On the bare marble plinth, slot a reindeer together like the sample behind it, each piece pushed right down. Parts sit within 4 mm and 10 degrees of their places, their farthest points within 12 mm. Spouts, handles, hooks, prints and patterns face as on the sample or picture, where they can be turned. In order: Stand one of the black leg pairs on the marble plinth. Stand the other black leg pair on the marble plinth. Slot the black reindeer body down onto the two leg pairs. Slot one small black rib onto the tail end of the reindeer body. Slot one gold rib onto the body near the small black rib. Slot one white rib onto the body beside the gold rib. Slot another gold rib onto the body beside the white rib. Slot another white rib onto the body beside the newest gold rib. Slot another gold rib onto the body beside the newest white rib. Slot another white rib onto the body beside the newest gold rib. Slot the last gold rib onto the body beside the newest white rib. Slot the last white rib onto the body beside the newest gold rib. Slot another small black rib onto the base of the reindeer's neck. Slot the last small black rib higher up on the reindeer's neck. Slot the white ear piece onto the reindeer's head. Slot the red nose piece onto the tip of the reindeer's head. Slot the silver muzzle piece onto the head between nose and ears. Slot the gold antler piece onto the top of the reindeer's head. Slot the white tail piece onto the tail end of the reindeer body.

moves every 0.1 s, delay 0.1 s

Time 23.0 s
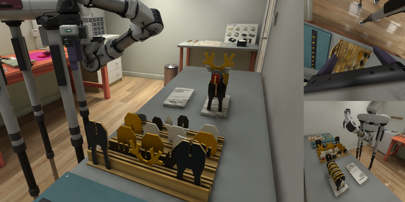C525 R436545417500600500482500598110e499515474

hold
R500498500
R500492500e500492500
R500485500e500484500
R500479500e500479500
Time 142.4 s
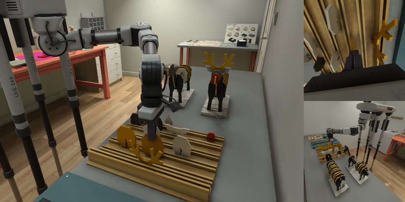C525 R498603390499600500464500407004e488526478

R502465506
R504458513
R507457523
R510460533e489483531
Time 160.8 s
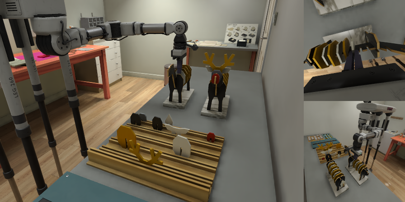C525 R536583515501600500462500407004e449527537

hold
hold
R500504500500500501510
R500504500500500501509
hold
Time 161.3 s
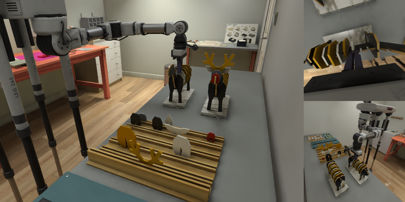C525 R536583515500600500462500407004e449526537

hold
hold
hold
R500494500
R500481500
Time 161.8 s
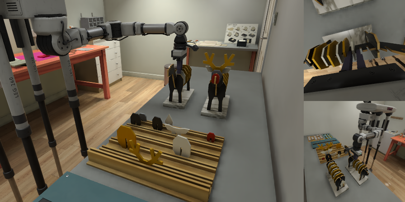C525 R536584515500600500462500407013e449526537

R493472495
R480471486
R468480478500501500505
R460494472
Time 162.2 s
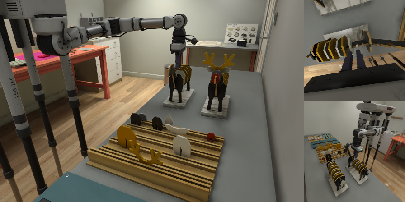C525 R530573511500600500462500407013e444520540

R458504467500501500500
R458508465
R460510462500501501500
R463510459499502501500
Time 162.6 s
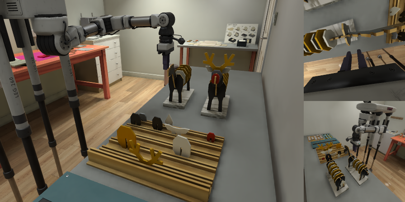C525 R513574497500600500461501408018e436520544

R467510456e502507500
R471509454
R475509452500501501500
R478510450
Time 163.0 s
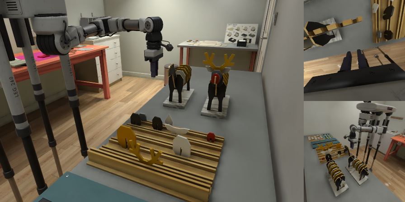C525 R499578477500600500459500409018e439521542

R480509449500501500500
R482509449499502500500
R483509449
R484509448
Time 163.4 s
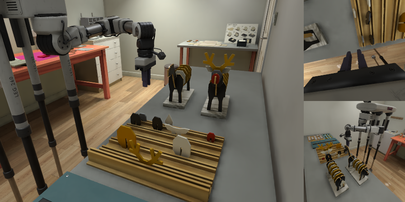C525 R491582455500600500457500410018e453521534

R483508448500501500500e538505468
R483508448e538505463
R483509448500501500500
R483508449
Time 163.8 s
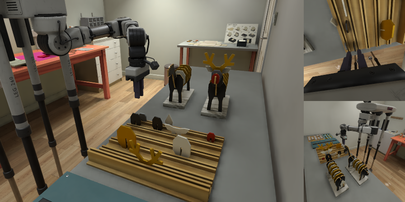C525 R483585432500600500456500410018e469522518

R484508450499502500500
R485508452
R487509458
R489511467
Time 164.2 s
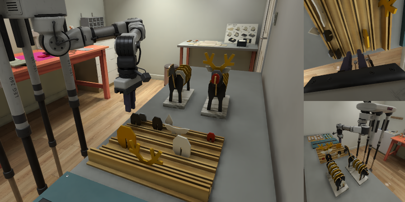C525 R477589411500600500454500411018e482523498

R493512479
R497511490
R499507497500501500500
hold
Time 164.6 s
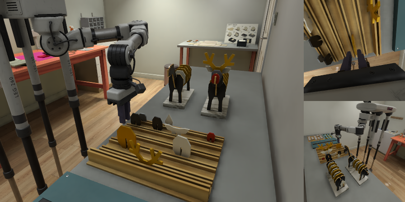C525 R474594403500600500454500411018e484526492

hold
hold
R501505501
R501511501500501501500
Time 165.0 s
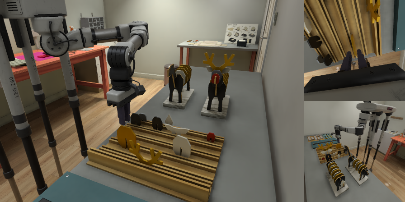C525 R474595403499600500454500411018e484526492

R501517500
R500519500e501514500
R500516500
R500510500
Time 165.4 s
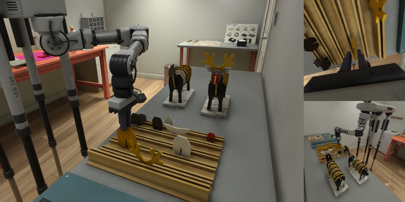C525 R474602403498600500453500412018e484531492

R500505500
hold
hold
R500499500500500500482
hold
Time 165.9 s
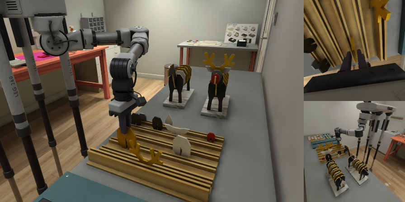C525 R474604403499600500453500412018e484532491

hold
hold
hold
hold
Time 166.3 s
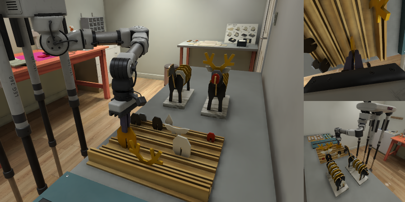C525 R474603403499600500453500412005e484531491

hold
hold
R500490500
R500478501
R502466505
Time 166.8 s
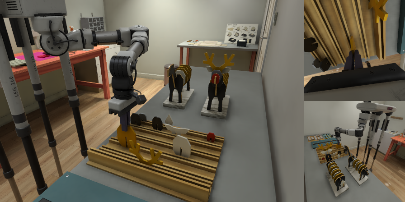C525 R474599403499600500453500412004e484529492

R506458511
R512456520500499500500
R516458529
R519463535500499500500
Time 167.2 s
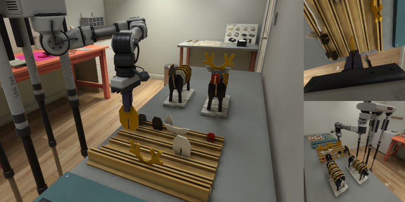C525 R479580411499600500454499411004e479519502

R522467538500499500500e478490536
R523469540e477492533
R524470541501499500500e477491530
R523470541501498500500e478492526
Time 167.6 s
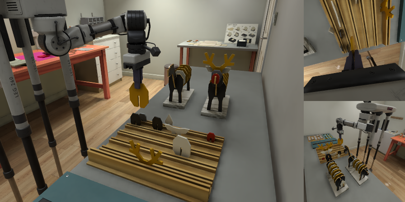C525 R489566429499600500455499411004e469515516

R523470540
R523470540500499500500
R523470540500499500500e475476517
R523470540501499500500e475473515
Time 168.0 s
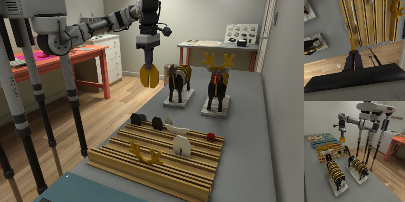C525 R499553447499600499457499410004e459509526

R523469541501499500500
R523471541500498500500
R524473542
R525478543e486486505
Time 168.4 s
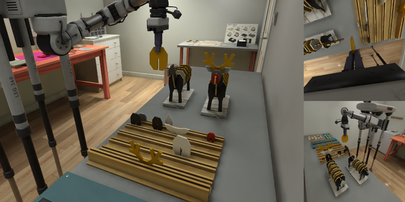C525 R509540465498600499459499409004e452504530

R526484545501499500500e486483503
R527493546e490492504
R527502547500498499500
R526513546
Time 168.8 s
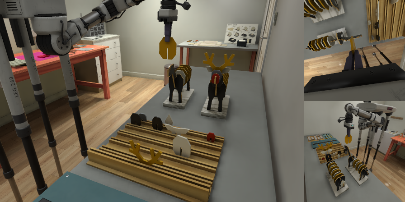C525 R520536485499600499460499408004e448501532

R525522544
R524527542501499500500
R522531538
R518532531501499499500
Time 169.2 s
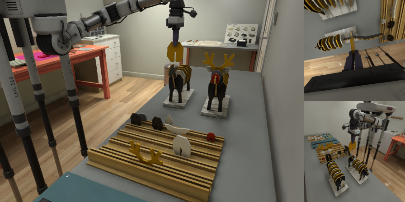C525 R530547504498600500462499408004e449508534

R514531523
R508525513
R504520505500499500500
R501513501
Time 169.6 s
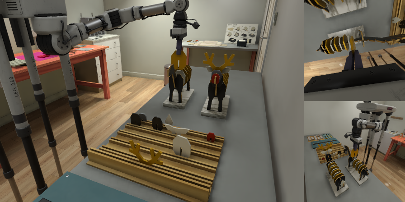C525 R534558511499600500463500407004e449513535

R500509500500500500500
R500506500
R500505500
hold
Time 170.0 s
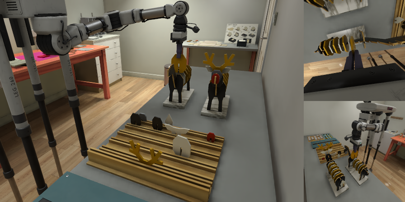C525 R534562511499600500463500407004e449515535

hold
R500500499
hold
hold
hold
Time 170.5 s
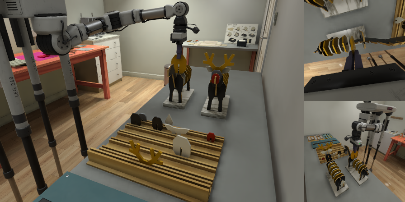C525 R534562510499600500463500407004e449515535

R500502500
R500504500
R500506500
R500509500
R500514500
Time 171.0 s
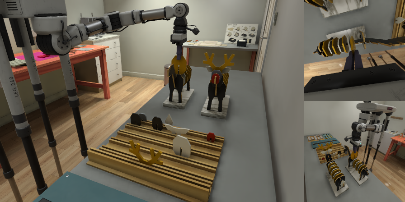C525 R534564510499600500463500407004e449516536

R500520500
R501528500
R501531500
R501530500
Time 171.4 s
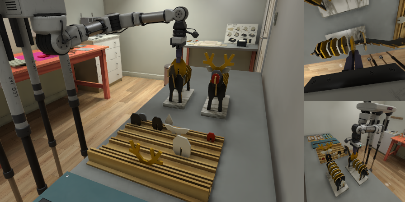C525 R534570510499600500463500407004e449519536

R500530500
R501530500
R501528500
R501520500
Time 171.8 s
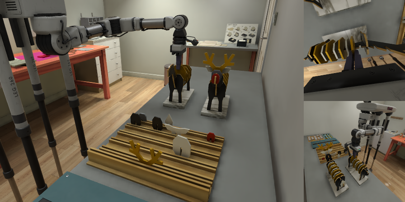C525 R534578510499600500463500407004e449523537

R500513500
hold
hold
R501514500
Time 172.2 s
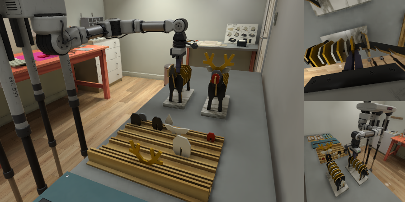C525 R534580510499600500463500407004e449524537

R501519500
R500518500
R500515500
hold
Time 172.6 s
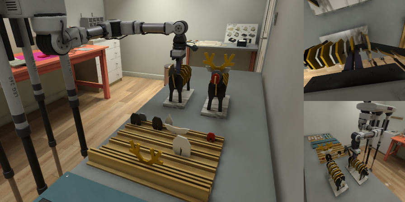C525 R534583510499600500463500407004e449525537

R501510500
R501507500
R501504500
R500503500
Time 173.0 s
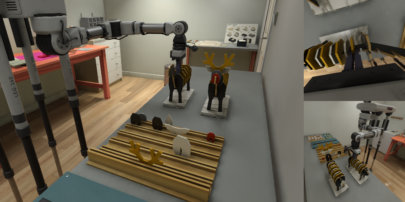C525 R534583510499600500463500407004e449525537

hold
hold
R501503500499500500510
R501503500499500500509
hold
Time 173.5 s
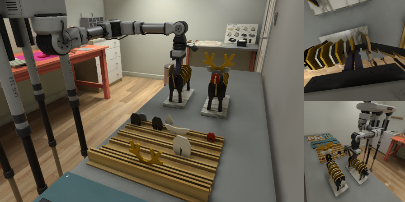C525 R534583510499600500463500407004e449525537

hold
R500499499
R500488499
R500473499
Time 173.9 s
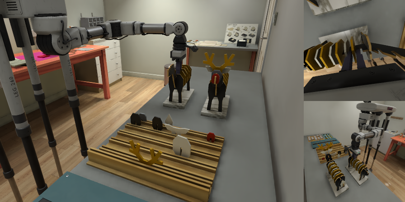C525 R534583510499600500463499407013e449525537

R499461493500501500500
R498457484
R497461472500502500500
R496468462500503500505e510486490
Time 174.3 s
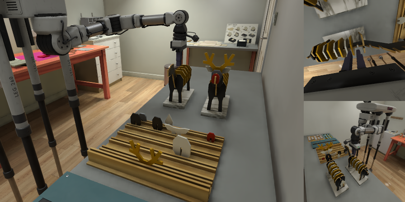C525 R534566505499600500462499408013e450516535

R495476455
R495482451500503501500
R495489450500503500500
R495496449500503500500
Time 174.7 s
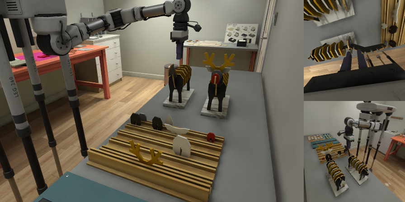C525 R532556485499600500457500410018e456511529

R495502448500503500500
R495507448500503500500
R495512449500503500500
R495516451500503500500
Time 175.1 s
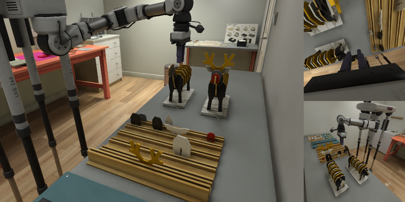C525 R530558463499600501453500411018e465511521

R496518452499502500500
R496520452499502500500
R496521452500503500500
R495521452500503500500
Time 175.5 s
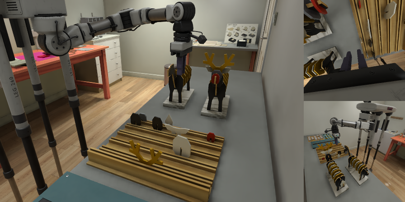C525 R528566442499600500450500413018e474514510

R495521452499503500500
R496521452499503500500e519514468
R496520452500503500500
R496521452500503500500
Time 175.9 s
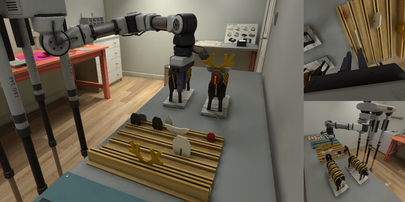C525 R526575420499600500446499416018e482519495

R495521453500503500500
R496522454499503499500
R496523457499502499500
R496525463500502500500
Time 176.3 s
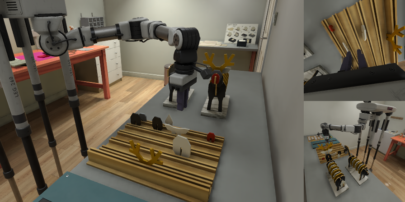C525 R525585400499600500443500418018e487524479

R498525475
R499523485
R499517493499501500500
R500511498
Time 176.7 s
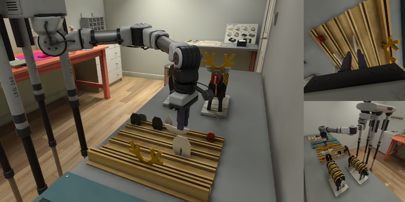C525 R524595390499600501441500419018e489529472

R500505500
hold
R500500500
hold
R500501500
R500504500500499499500
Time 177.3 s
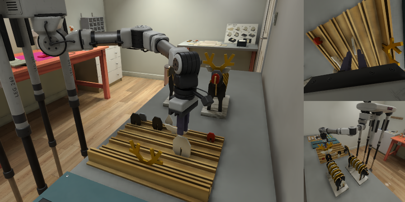C525 R524597390499600500441499419018e489529472

R500508500
R500513500
R501516500
R500513500
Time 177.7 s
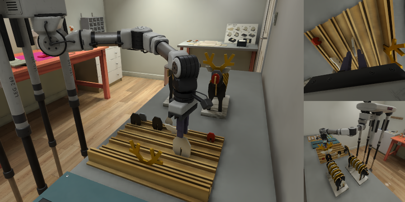C525 R524602390500600500441500419018e489532472

R500508500
R500504500
hold
hold
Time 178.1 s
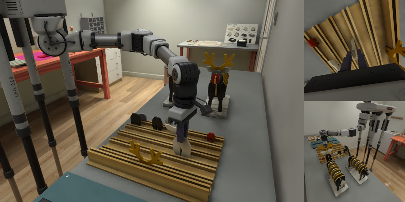C525 R524605390500600500441500419018e489533472

R500500500501499500482
hold
R500500500500500500500
hold
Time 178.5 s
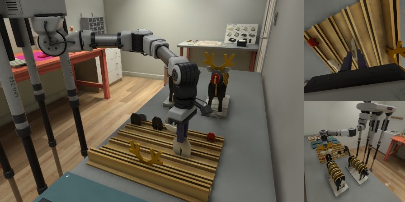C525 R524605390500600501442500418006e489533471

hold
hold
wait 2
R500489500
R500477501
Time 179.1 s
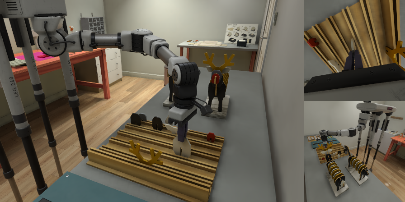C525 R524603390500600500442500419004e489532471

R500467508
R501461517500499500500
R502460528500498500500
R503462536500498500500
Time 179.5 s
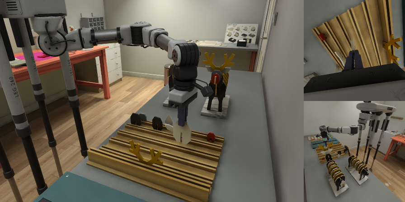C525 R524587397500600500443500418004e488523479

R504464541500497501500e490486535
R504466542500497501500
R504467543500497500500
R503467543
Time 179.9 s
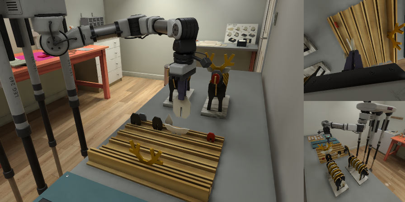C525 R526572415500600500447500415004e482517494

R503466543500498500500
R503467543501497501500
R504467543501497501500
R504466543500497500500
